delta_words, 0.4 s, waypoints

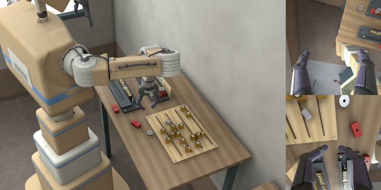R 23 1185 1200, 0 100 0, -96 0 -26, 27, tips 0 -22 146, 0 22 147. L -312 964 1632, 0 100 0, 63 0 -78, 126, tips 0 75 146, 0 -74 147. Base. Camera 1239, 0 68 73, 100 0 0

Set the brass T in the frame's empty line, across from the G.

R right 88 down 1 near 115 cw 8 close 1i500500500 L up 1 B500500500
